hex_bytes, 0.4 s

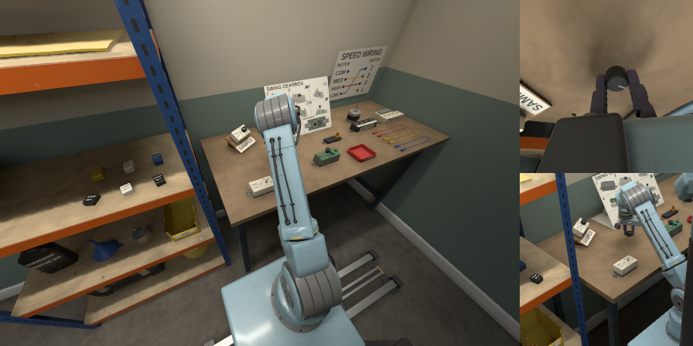R 102 540 700, -1 100 -1, 81 0 -58, 27. Camera 595, 0 71 70, 100 0 0

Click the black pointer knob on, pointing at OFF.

5F98A76E08017FBBAFC67
